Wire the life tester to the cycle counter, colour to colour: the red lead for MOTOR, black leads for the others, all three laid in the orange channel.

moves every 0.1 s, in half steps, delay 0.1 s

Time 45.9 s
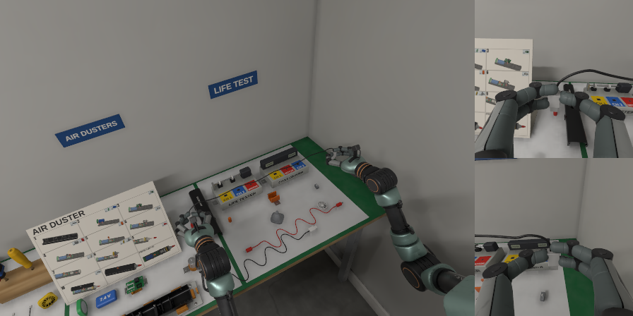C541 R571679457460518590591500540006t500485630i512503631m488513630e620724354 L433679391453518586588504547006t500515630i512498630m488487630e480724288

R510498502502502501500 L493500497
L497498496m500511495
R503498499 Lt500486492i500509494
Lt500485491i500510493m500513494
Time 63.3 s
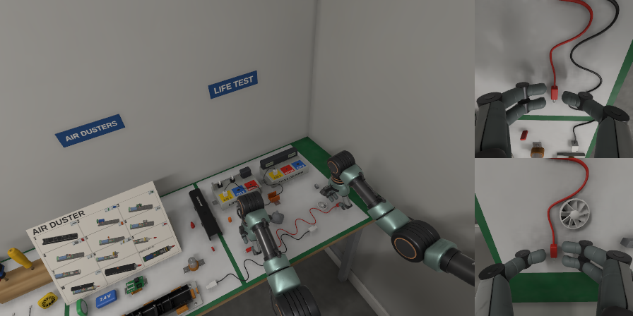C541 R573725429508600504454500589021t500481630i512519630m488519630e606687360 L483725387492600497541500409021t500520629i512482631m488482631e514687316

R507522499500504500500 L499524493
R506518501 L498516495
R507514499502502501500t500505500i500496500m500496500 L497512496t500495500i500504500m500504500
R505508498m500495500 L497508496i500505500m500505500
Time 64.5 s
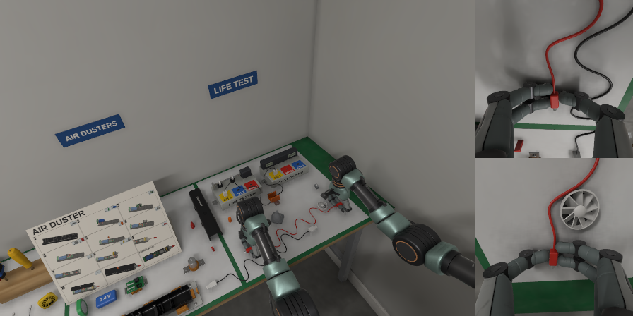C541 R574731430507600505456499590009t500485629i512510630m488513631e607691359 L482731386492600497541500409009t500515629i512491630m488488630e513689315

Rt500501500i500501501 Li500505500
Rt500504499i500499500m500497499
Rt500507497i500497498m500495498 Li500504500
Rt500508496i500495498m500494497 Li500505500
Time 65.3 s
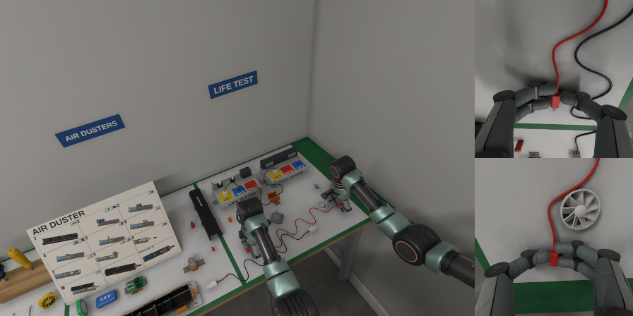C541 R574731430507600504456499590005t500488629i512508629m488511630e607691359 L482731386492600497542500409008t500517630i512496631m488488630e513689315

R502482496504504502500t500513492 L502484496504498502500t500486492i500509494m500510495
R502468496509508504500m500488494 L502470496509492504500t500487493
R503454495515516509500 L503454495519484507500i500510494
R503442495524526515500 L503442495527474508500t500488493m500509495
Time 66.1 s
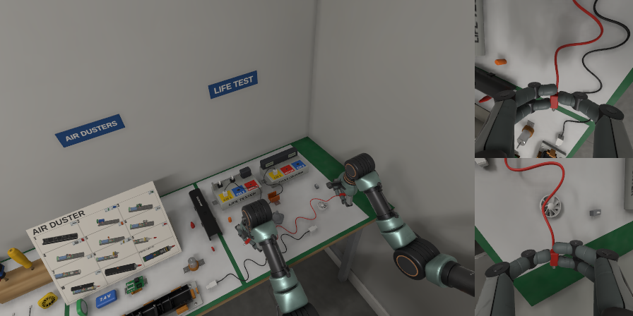C541 R574712429492594532490467594004t500488629i512507629m488512630e609702354 L482712386481594527565533431003t500513629i512497630m488489630e517701310

R503434495534540545500 L501432494555458499500
R503438495532538546500 L498438495554462497500t500486491i500512493m500512494
R504442497531536547500 L489444490556464493500
R506448501529534551500 L474448486557468491500
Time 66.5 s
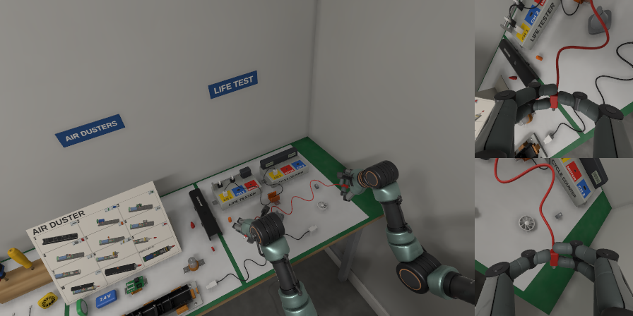C541 R574698429476577559531449580004t500488629i512507629m488512630e610711348 L481698385470578555581552472003t500513629i512497630m488489630e522710306

R509456504528530553500 L453456478561470489500
R512462508527526555500 L438462471561472487500
R514468509526524558500 L423468466560476484500
R515472511523520559500 L415472465561482482500
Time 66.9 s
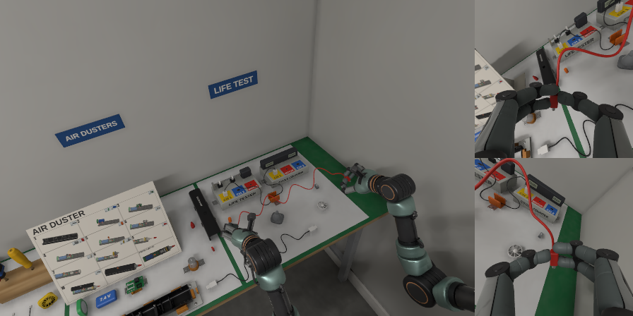C541 R576689431465551579567455559004t500488629i512507629m488512630e615720341 L470688381461551576587547514002t500513629i512498630m488489630e516720295

R516472512523516559500 L411474463562486480500
R516474512522512557500 L418474464560490480500
R516478512520508551500 L428476466552492482500
R517482510514504540500 L442480473539496487500
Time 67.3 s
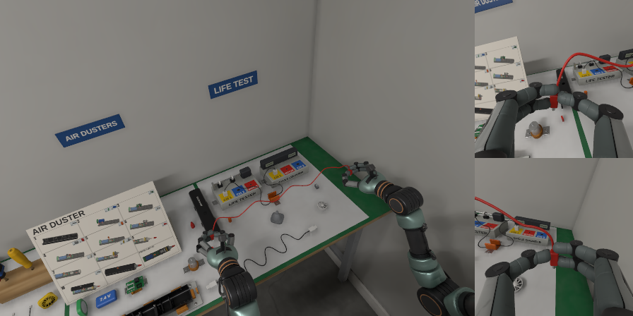C541 R579683434459525588586477546004t500488629i512507629m488512630e625729335 L454683375458524588590525536002t500513629i512498630m488489630e495725270

R519488511510502527500 L456486482527498490500
R516494508507500514500 L470492488515500496500
R511496505 L486496493507500499500
R510498502 L494498495
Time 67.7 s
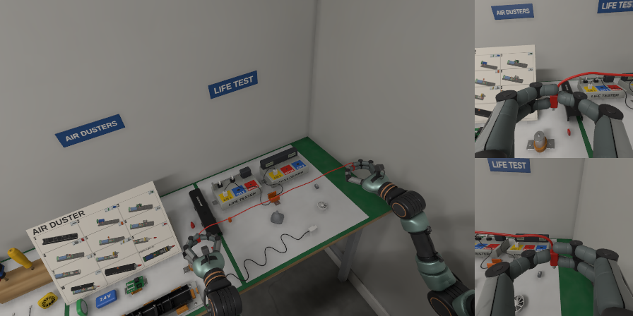C541 R582680436457508590590492544004t500488629i512507629m488512630e633731334 L443680370458508590590510541002t500513629i512498630m488489630e485722256

hold
L499498497
hold
hold
B502499500
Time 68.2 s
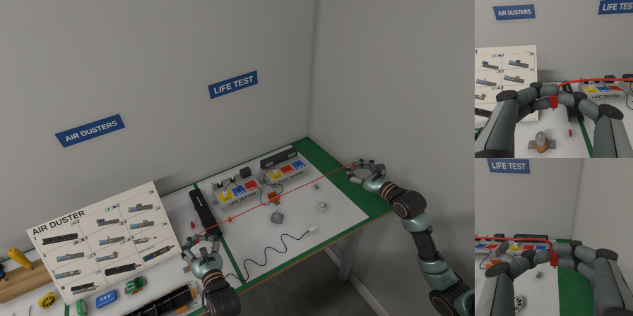C541 R583680437457508590590492543004t500488629i512506629m488511630e635731334 L442680370458507590590510542002t500513629i512499630m488489630e485722255

B510496500
B524489500
B536483499
B543480499
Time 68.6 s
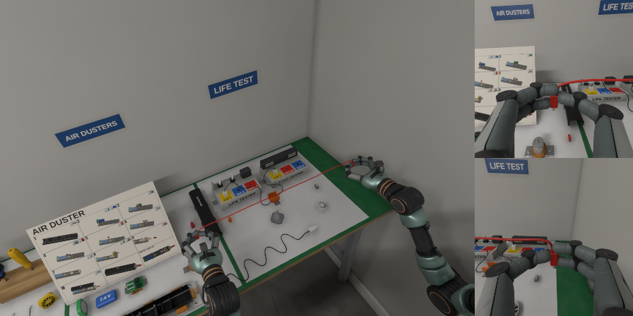C541 R583679442457507590590491543004t500488629i512506629m488511630e635731339 L442680376458507590590510542002t500513629i512499630m488489630e484722260

B540482499
B530486500
B515493500
hold
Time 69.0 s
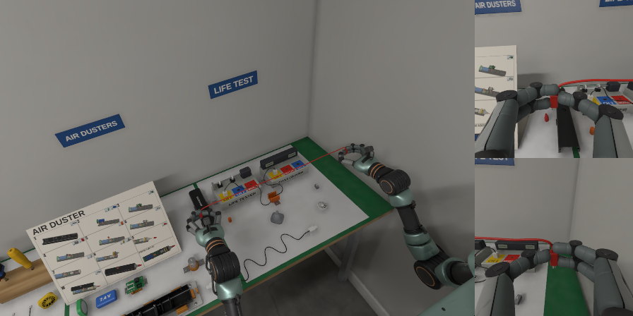C541 R583681462457508590590492543004t500488629i512506629m488511630e635731357 L442681396458508590590510541002t500513629i512499630m488489630e484722278

hold
hold
hold
hold
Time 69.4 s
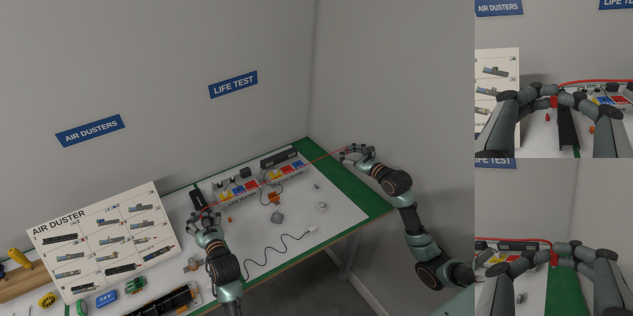C541 R583680460457508590590492543004t500488629i512506629m488511630e635731358 L442680393458507590590510541002t500513629i512499630m488489630e484722279

hold
hold
hold
hold
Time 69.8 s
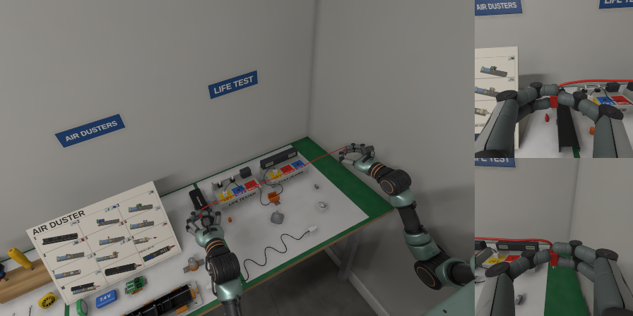C541 R583680460457508590590492543004t500488629i512506629m488511630e635731358 L442680394458508590590510541002t500513629i512499630m488489630e484722279

R495500506 L502498510
R489500515 L501500521502500496500
R478502527497500501500 L503502537501498494500
R467502538496500503500 L502502552502498492500
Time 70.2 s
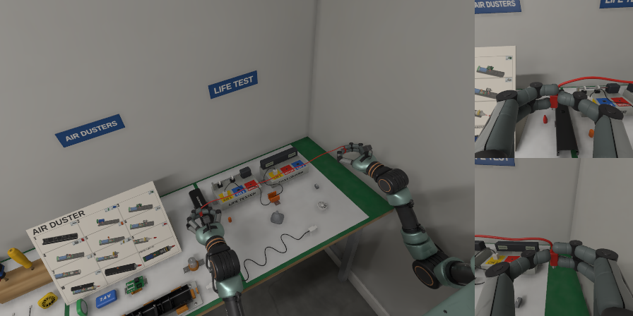C541 R581681463457508590590492543004t500488629i512506629m488511630e633731359 L442681397458508590591508542002t500513629i512499630m488489630e486723282

R458506547496500505500 L506504567502498490500
R457508546 L509508570502498490500
R461510537498500504500 L517512563502500492500
R465516523498500504500 L525516551503500495500
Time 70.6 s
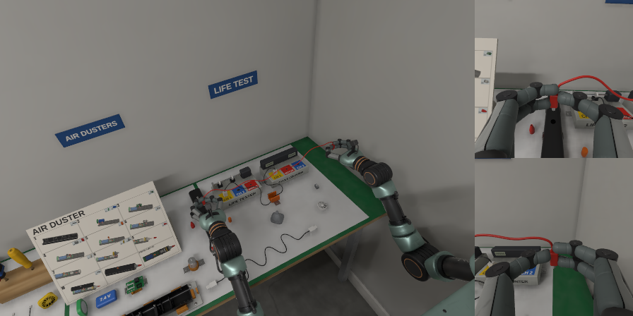C541 R572682473457510590590495543004t500488629i512506629m488511630e625726363 L443682412457510590590502543002t500513629i512499630m488489630e494723298

R472522509 L534522536502500496500
R477526498 L543524527
R480528491 L545528521
R481528489 L543528520
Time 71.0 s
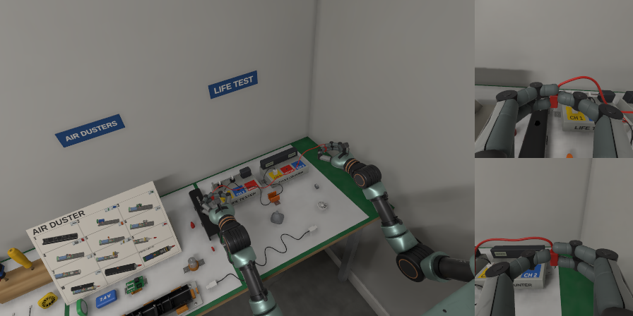C541 R566688475457510590590496543004t500488629i512506629m488511630e620725362 L451688420458510590590499543002t500513629i512499630m488489630e503724306

R481532489 L543532518
R481534489 L541534517
R481538489 L537538515
R483540490 L530540512
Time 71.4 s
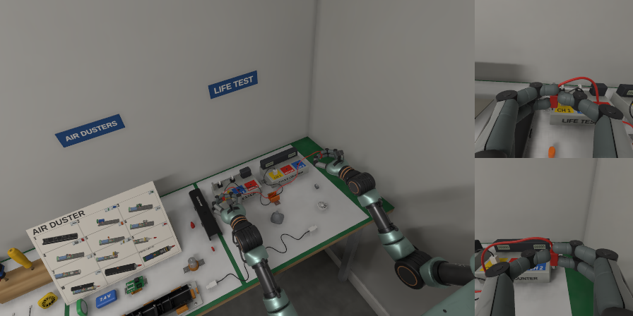C541 R561695473457510590590496543004t500488629i512506629m488511630e617727357 L459695424457510590590499543002t500513629i512499630m488489630e513727308

R486542491 L523542508
R488538492 L515538505
R492528494 L510528502
R496518494 L506516501
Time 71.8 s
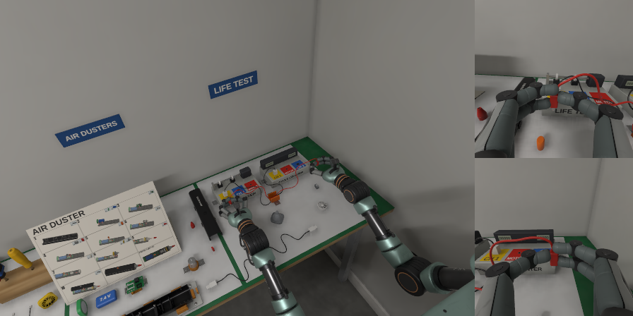C541 R558704471457510590590496543004t500488629i512506629m488511630e616729353 L464704426457510590590499543002t500513629i512499630m488489630e519730307

L504508500
R501500498
hold
hold
hold
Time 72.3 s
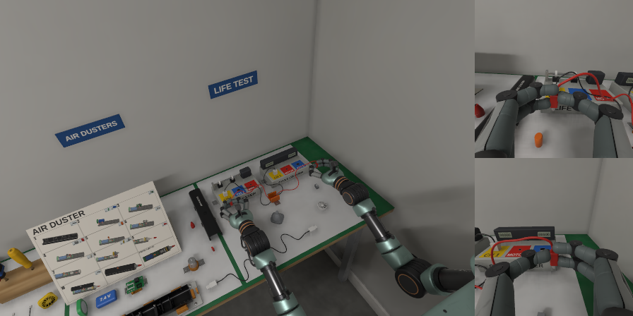C541 R558706471457510590590496543004t500488629i512506629m488511630e616729352 L464706426458510590590499543002t500513629i512499630m488489630e520730307

hold
R495490497 L509488504
R486480496500498500500 L519480511
R470472497498496499500 L532472526500502500500
R457468502498494499500 L540468541500506500500
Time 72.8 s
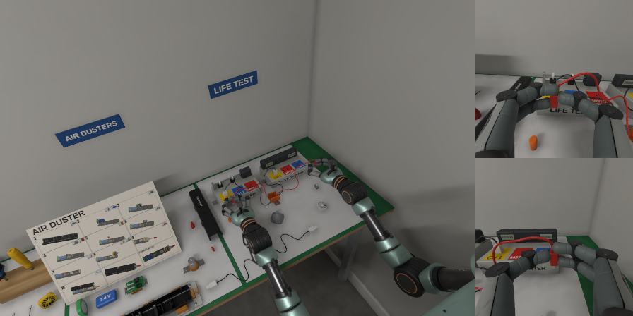C541 R556703471456510589590496544004t500488629i512506629m488511630e614729352 L467704428458510590590499543002t500513629i512499630m488489630e522730309

R444472511500492500500 L546470561500512500500
R433480522500492500500 L550478578500518500500
R427492528500492500500 L546492586500522500500
R427502530500492500500 L542502586500522500500
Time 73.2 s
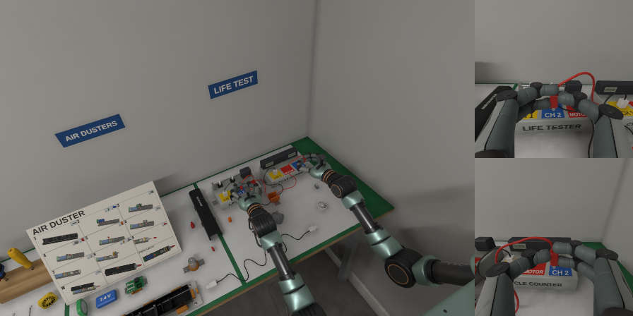C541 R544699473452511587587496548004t500488629i512506629m488511630e607722357 L476699440465510593594499535002t500513629i512499630m488489630e525723318

R435512525500492500500 L533512571500518500500
R448518518 L527518555500512500500
R463520509 L520522538
R479520503 L513520519
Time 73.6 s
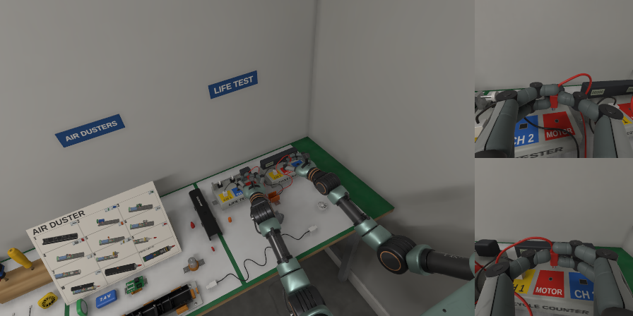C541 R530701479448511585585496552004t500488629i512506629m488511630e602713364 L483701457477510597597499523002t500513629i512499630m488489630e524714327

R492516498 L506516505
R499510497 L503510499
L501504498
hold
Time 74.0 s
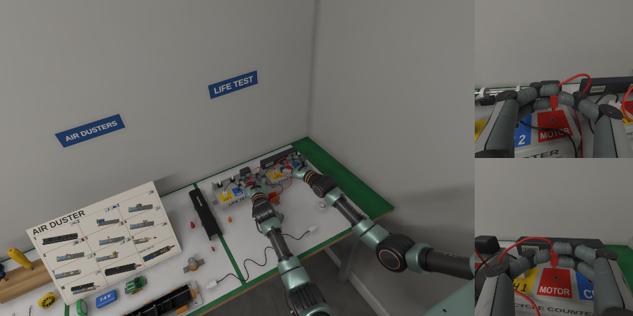C541 R527706480448511585585496553004t500488629i512506629m488511630e601711364 L485706460478510597597499523002t500513629i512499630m488489630e524712329

hold
hold
hold
hold
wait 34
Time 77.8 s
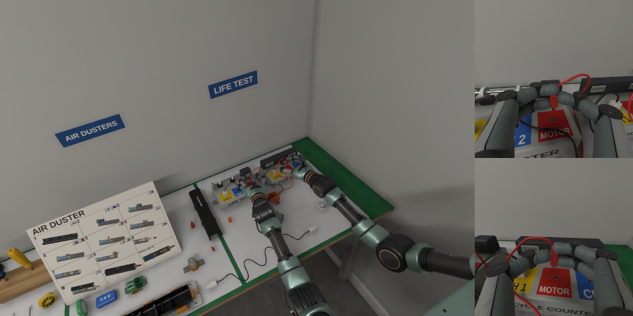C541 R527706480448511585585496553003t500488629i512506629m488511630e601711364 L485706460478511597597499523002t500513629i512499630m488489630e524712329

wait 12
R503502499 L501502498
R503506499 L501506498
R503510499 L501512498500502500500
R503514499 L501514498
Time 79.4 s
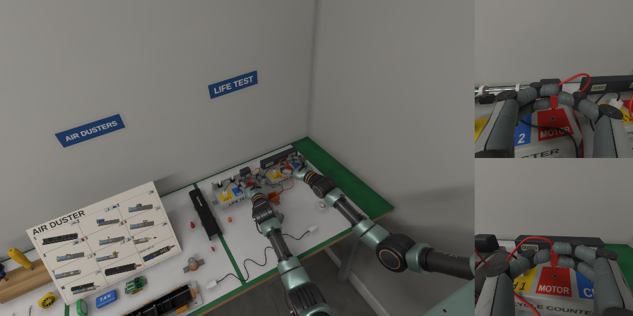C541 R527706480448511585585496553003t500488629i512506629m488511630e601711364 L485707460478511597597499523002t500513629i512499630m488489630e524712329

R503516499 L501516498
R502516501502500501500 L501518498
R502512501 L500512500
R500508500 L500508500
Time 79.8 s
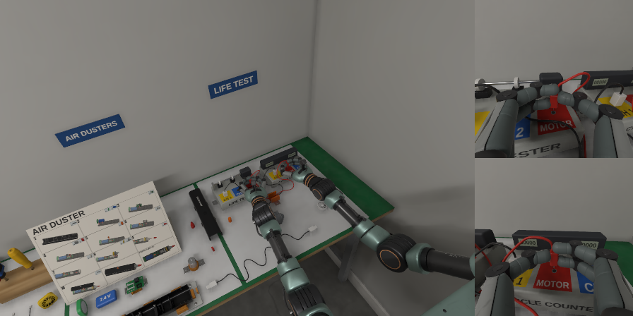C541 R527711480448510585585496552003t500488629i512506629m488511630e602712365 L485711460479511597598499522002t500513629i512499630m488489630e523712328

R501504498 L500504500
R501502498501498498500 L503502499
R501502498 L503500499
R502502501500500500500 L503502499
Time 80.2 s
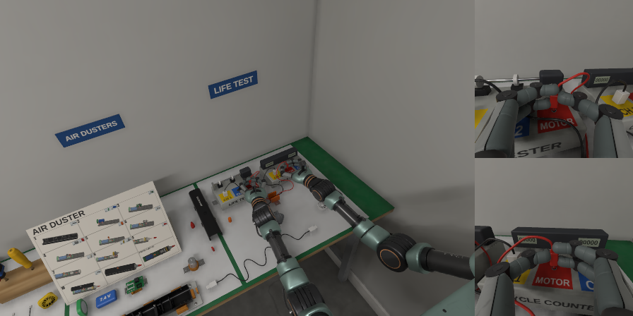C541 R527712481448510585585496553003t500488629i512506629m488511630e602712365 L484712461478511597598499522002t500513629i512499630m488489630e523712328

R501504498 L501504498
R501508498 L501510498
R502516496498500499500 L501518498
R501524498496500498500 L501528498496502498500
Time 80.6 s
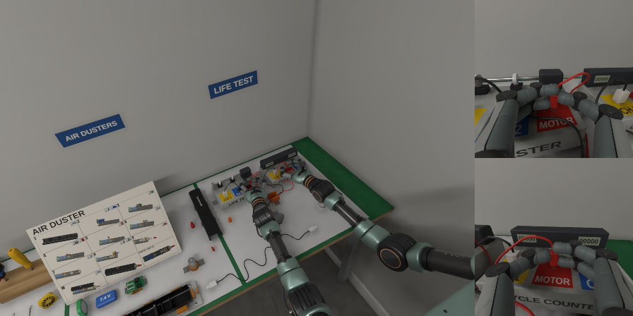C541 R527713481448510585585496553003t500488629i512506629m488511630e602711365 L485713461478510597598499522002t500513629i512499630m488489630e523712328

R501536498495500497500 L501538498
R500546500 L500546500495500497500
R500550500493500497500 L500550500493500497500
R502552501 L502552501
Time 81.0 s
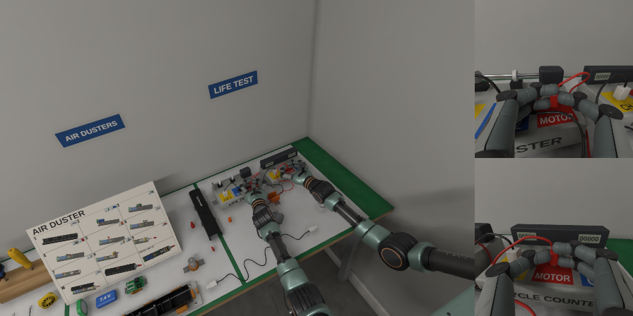C541 R527715480448510585585496553003t500488629i512506628m488512631e602710366 L485715460479510597598499522002t500513629i512499630m488489630e522711329

R502546501
Rt500513491i500491495m500487493
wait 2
Rt500512493i500493497m500489494 L500548500t500487492i500508495m500510495
R500542500t500504496i500501499m500496497 L500544500t500495496i500498498m500503497
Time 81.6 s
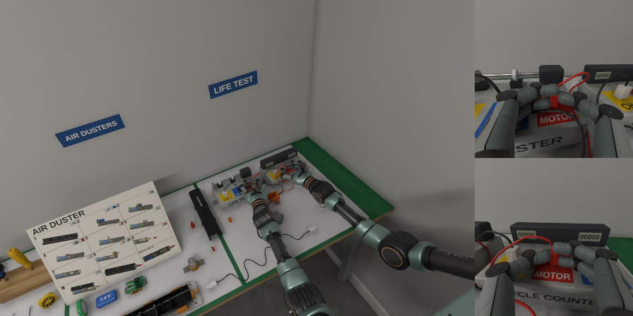C541 R527715481448510585585496553003t500488629i512506629m488511631e602710367 L485715460478510597598500522002t500513629i512499630m488490630e522711329

R500538500t500495499i500510501m500504499 L500540500t500504499i500486500m500495500
R501532498t500492501i500513502m500507500 L501534498t500507500i500483501m500492500
R503524499t500491501i500513503m500508500 L501524498t500508501i500483501m500491501
R503516499t500495501i500512502m500507500 L500516496t500505501i500486502m500490502
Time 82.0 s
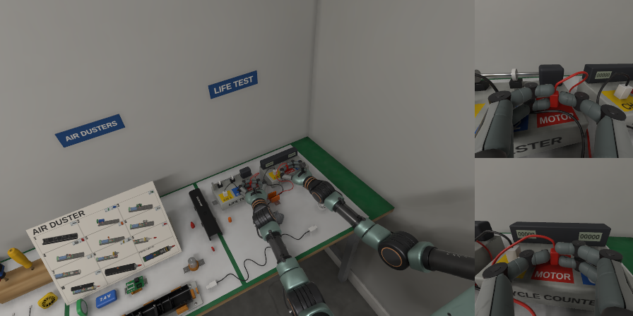C541 R527715480448511584585496553011t500485629i512511629m488515630e602710366 L485715461479511597598500522010t500516629i512490629m488488629e522711329

R505508498i500511503 L499508493497500496500t500502500i500495501m500490502
R505496494i500503501m500505501 L501500489i500500501m500490502
R508488488i500498500 L503492484t500499500
R512480484500500500500 L506482478i500502500
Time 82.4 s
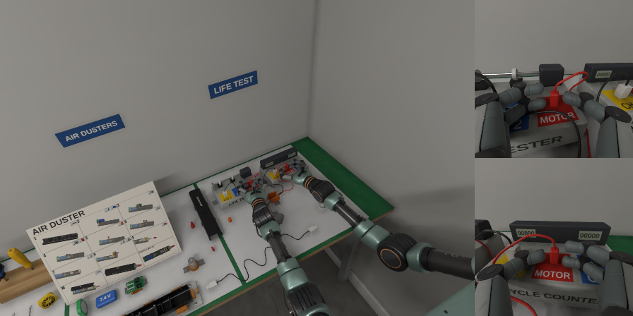C541 R527715480448513584585496553024t500480629i512522631m488519630e602712365 L485715460479514597598500522024t500521629i512479631m488482630e523712328

R515470476499500497500m500499500 L506472472498502499500
R519462474498500495500m500498500 L505462469496502500500m500501500
R523454475496498489500i500499500m500497500 L503452466492500503500m500504500
R525448479494498484500t500498500i500501500m500501500 L501446465486502507500t500502500i500498500m500503500
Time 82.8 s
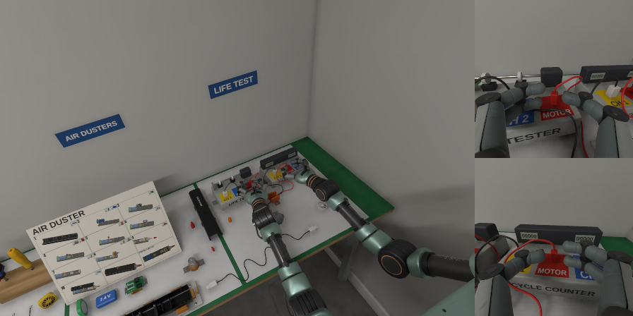C541 R530710476448516584585495553024t500480630i512520631m488521631e603716361 L485710455480516597598499521025t500520630i512481631m488476631e524716325

R532442473491496476500m500501500 L500442458478502510500
R540444466488494468500 L496446447472502513500
R553456457488492459500 L494456429464502521500
R565472446487490452500 L491472410459504527500
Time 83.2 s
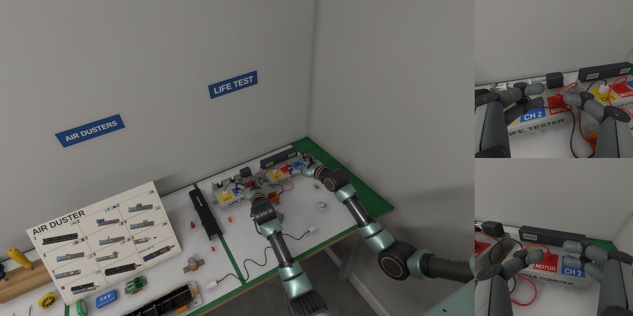C541 R537699471449529581581484556026t500478630i512520631m488521631e602716360 L485699446479529593598509519026t500522630i512479631m488479631e525717325

R574488435485486447500 L489488396453506531500
R582496428485482442500 L487498386448508535500
R585504427484480440500 L489502382446512536500
R584504429482480439500 L488504384445514534500
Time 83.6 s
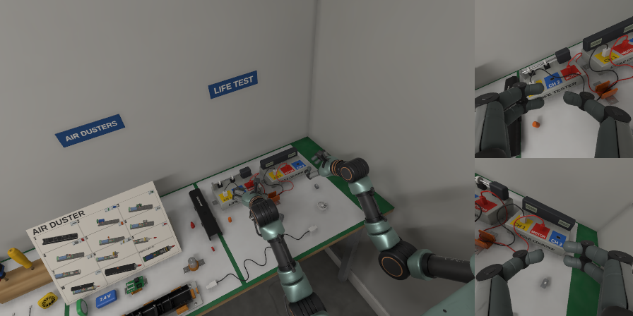C541 R552696457458555572564461567026t500478630i512521631m488521631e603716361 L482696424473553580593536507026t500522630i512479631m488479631e524718324

R574502435483480446500 L489504396447516528500
R565502442484480453500 L489504409453516525500
R547502460487484465500 L493502435466514517500
R531502477490490478500 L496500461478510510500
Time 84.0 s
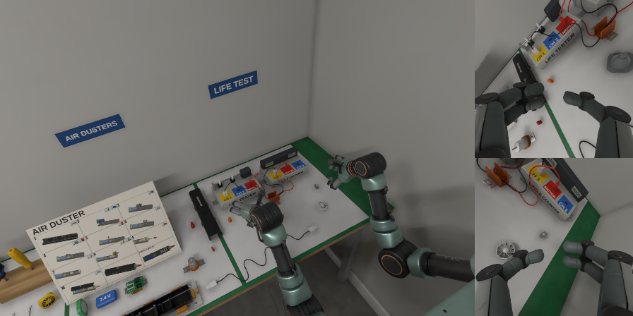C541 R569697443473576560534450579026t500478630i512521631m488521631e603715362 L480697401467573560582553480026t500522630i512479631m488479631e522718323

R517502488494496489500 L498500481487506505500
hold
hold
hold
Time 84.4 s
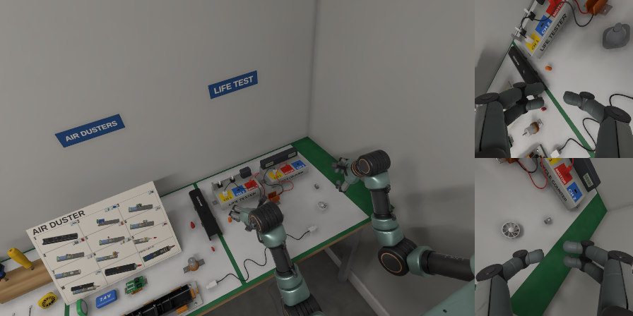C541 R573698440479581555525450583026t500478630i512521631m488521631e603714363 L479698396467577554579554471026t500522630i512479631m488479631e520717324

hold
hold
hold
R500500500
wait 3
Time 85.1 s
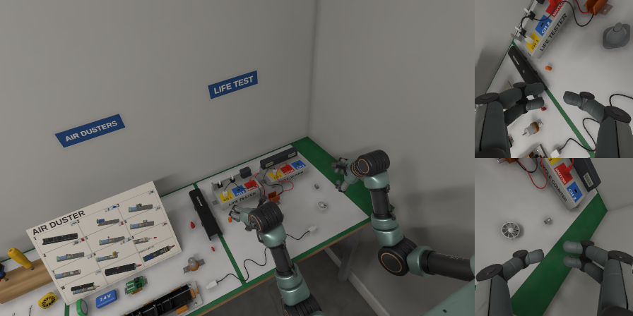C541 R573698440479581555525450583026t500478630i512521631m488521631e603714363 L479698396467578554579554471026t500522630i512479631m488479631e520717324

B498503500
B491510502
L502498496 B482521504
R498492490 B473531506
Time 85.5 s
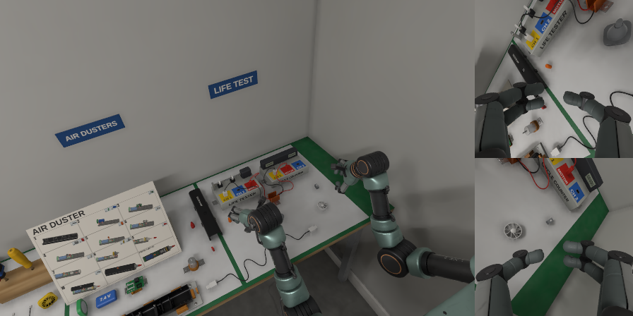C541 R571699438478581555525451583026t500478630i512521631m488521631e602714361 L478698393466578553579554471026t500522630i512479631m488479631e519717322

B466540507
B461545508
B460546508
B462543507
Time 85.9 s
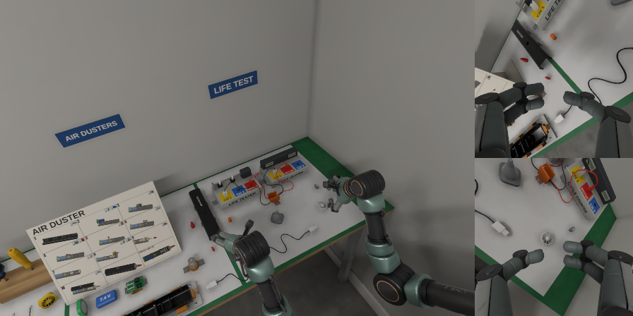C541 R558697415477581555523450583026t500478630i512521631m488521631e591714342 L466698368465577553579554473026t500522630i512479631m488479631e510717301

B466540507
B472532506
B481522504
B490512502
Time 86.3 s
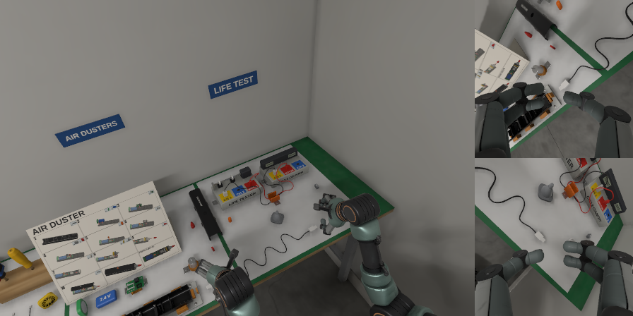C541 R548697396477580555522450584026t500478630i512521631m488521631e581714321 L456698348465577553580554474026t500522630i512479631m488479631e501717278

hold
L505500504
hold
hold
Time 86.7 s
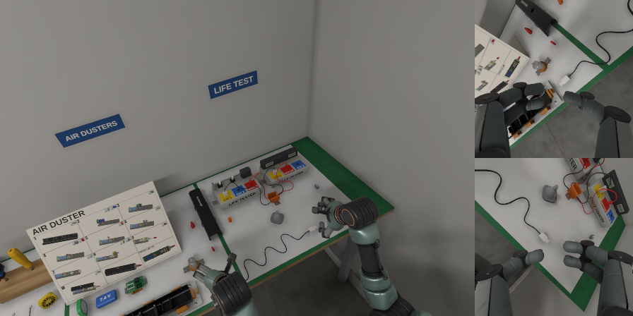C541 R546698394476581554522450584026t500478630i512521631m488521631e580714318 L455698346464578552580554474026t500522630i512479631m488479631e499717275

hold
hold
hold
hold
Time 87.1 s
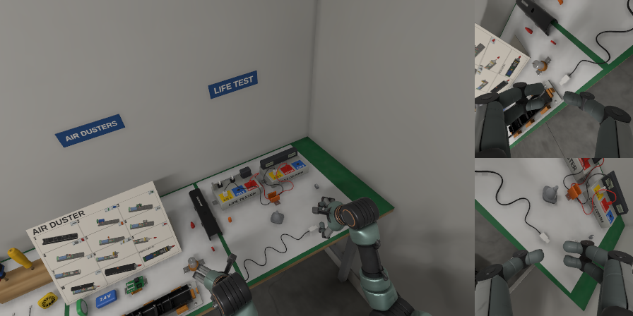C541 R546698393476581554522450584026t500478630i512521631m488521631e579714318 L455698345464577552580554474026t500522630i512479631m488479631e499717274

R500500500499498497500 L500500500497502501500
R497504501499494493500 L501504503492506503500
R494512504495490487500 L498512508485512504500
R489518508493486481500 L498518514480516504500
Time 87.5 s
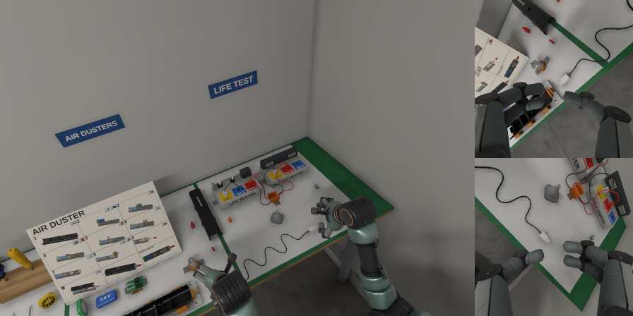C541 R545699393478582553517450585026t500478630i512521631m488521631e579713318 L455699345465579550578554470026t500522630i512479631m488479631e499716275

R488522512491480476500 L496522518475520506500
R486526511490478473500 L496524518471524506500
R487526514490476473500 L496526518471526506500
R485528513490474473500 L496526518471526504500
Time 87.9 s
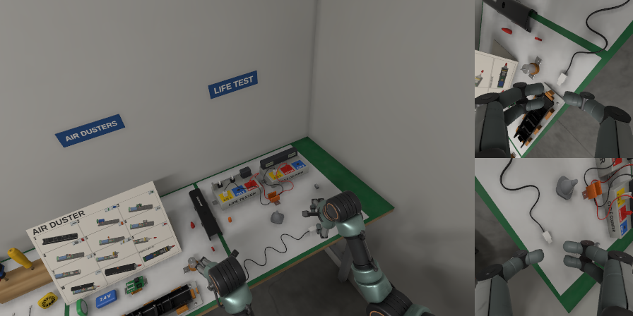C541 R543704396485588545499454589026t500478630i512521631m488521631e578710321 L454704349468586540571550450026t500522630i512479631m488479631e498712278

R485528513489474473500 L495526520471526502500
R486528511485474475500 L495526520471526502500
R488528512484476477500 L494528517471526500500
R490530511482478478500 L496530514471524495500
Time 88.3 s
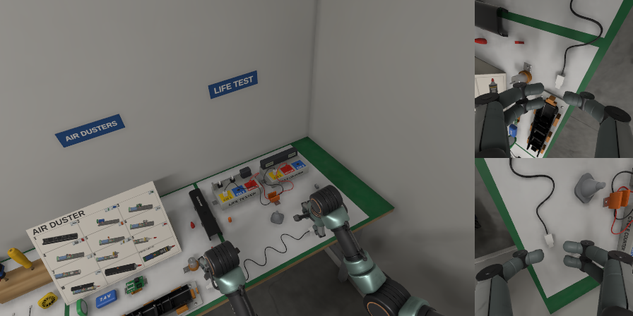C541 R540710398496594535473465590026t500478630i512521631m488521631e576704324 L452710353473593526558538428026t500522630i512479631m488479631e496706282

R494532508478480481500 L495532511470518493500
R499532506476486485500 L493532506469514490500
R504530506477490487500 L495530502472510489500
R505526504478494490500 L495526497476506489500
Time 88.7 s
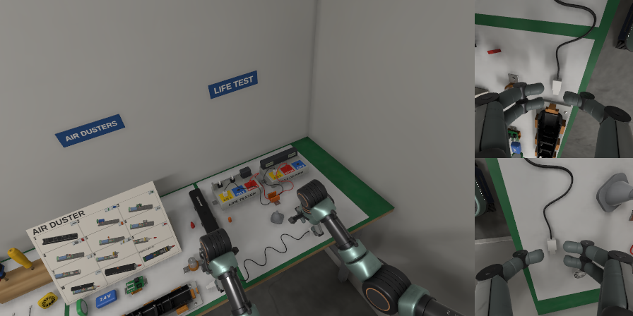C541 R539719401507598517456488589026t500478630i512521631m488521631e576695330 L451719355482598505547513413026t500522630i512479631m488479631e492697286

R504518500484496492500 L497518496482504492500
R503510499489498495500 L499510497489502495500
hold
hold
